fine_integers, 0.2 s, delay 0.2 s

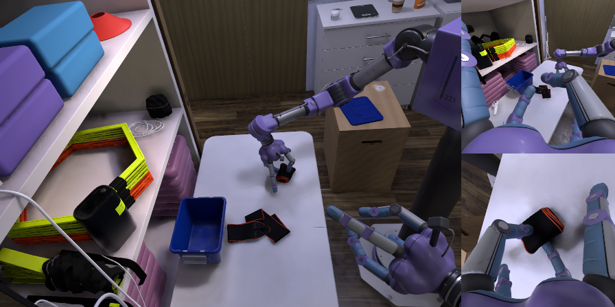R 469 -486 32, -20 27 -94, 55 -77 -34, 34, tips 0 -28 177, 128 0 172, 0 26 176, -130 0 171. L 717 98 535, 0 -98 -19, -79 -12 60, 24, tips 0 22 179, 146 0 157, 0 -22 179, -146 0 157. Camera 1078 303 1140, -30 -66 -69, -83 54 -15
46855,-48624,3234,-26771,-8625,1583,3352,0,-2753,17693,12808,6,17165,-1,2559,17612,-12953,-18,17073,71723,9793,53461,16290,-7944,6562,2395,0,2154,17881,14610,-16,15729,-9,-2201,17894,-14591,-28,15715

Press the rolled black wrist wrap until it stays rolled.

46834,-48644,3201,-26737,-8613,1572,3768,0,-2905,17843,13890,6,16363,-1,2870,17768,-13877,-18,16404,71725,9779,53465,16289,-7945,6562,2389,0,2152,17884,14677,-17,15739,2,-2189,17896,-14596,-31,15709
